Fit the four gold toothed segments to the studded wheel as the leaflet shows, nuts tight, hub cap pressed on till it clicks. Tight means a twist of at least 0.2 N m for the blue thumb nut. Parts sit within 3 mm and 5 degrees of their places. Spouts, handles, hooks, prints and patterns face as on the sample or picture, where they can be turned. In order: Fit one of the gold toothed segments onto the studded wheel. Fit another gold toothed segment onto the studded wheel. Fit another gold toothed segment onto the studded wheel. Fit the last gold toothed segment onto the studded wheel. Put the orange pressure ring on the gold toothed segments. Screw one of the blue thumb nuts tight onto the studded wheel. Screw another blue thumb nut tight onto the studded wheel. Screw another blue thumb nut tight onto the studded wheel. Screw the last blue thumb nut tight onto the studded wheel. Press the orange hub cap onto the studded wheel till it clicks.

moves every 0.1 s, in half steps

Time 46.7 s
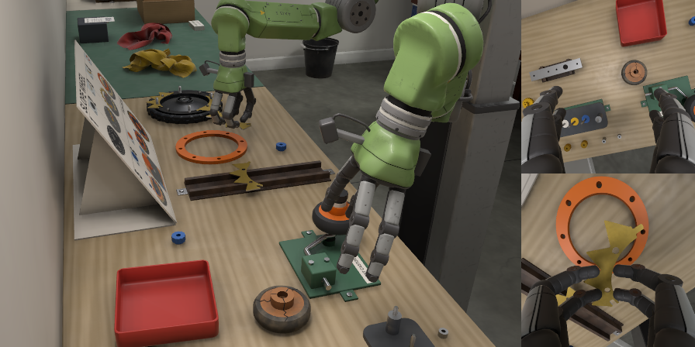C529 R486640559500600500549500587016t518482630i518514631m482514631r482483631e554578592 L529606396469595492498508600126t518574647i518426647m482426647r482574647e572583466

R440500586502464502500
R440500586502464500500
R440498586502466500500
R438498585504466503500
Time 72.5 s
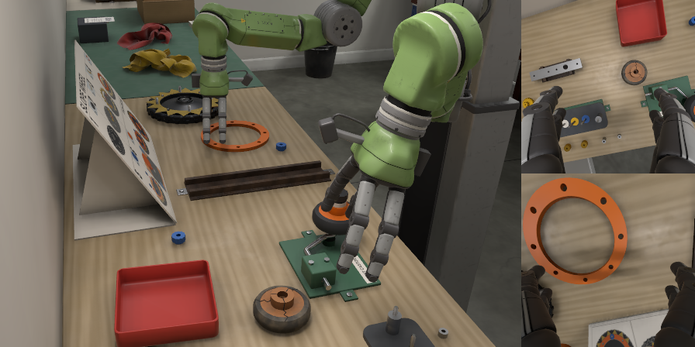C529 R475644567499600500504500400126t519405632i518594634m482595634r482406634e549586590 L529606396469595492498508600126t518574647i518426647m482426647r482574647e572583466

R544476553500516498500
R546492556500516498500
R541502549500512500500
R529510535500508500500
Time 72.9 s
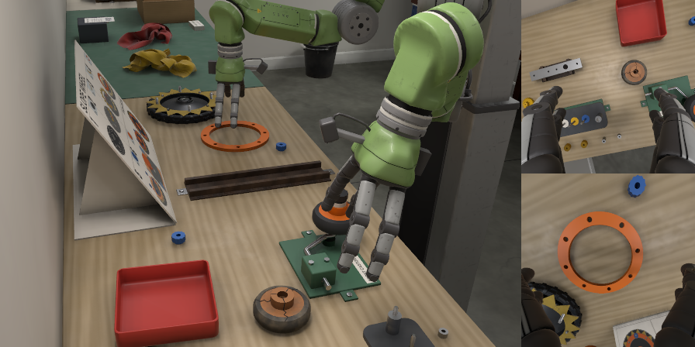C529 R484641578499600499493499400126t519400627i518601630m482601629r482399629e559585593 L529606396469595492498508600126t518574647i518426647m482426647r482574647e572583466

R515516519
R505516507502502498500
R501508504
hold
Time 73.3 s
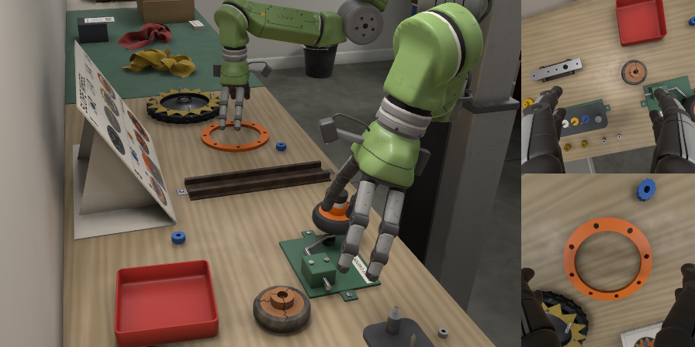C529 R486643580500600500490500400126t519400627i518601630m482601629r482398629e561586594 L529606396469595492498508600126t518574647i518426647m482426647r482574647e572582466

hold
hold
hold
hold
hold
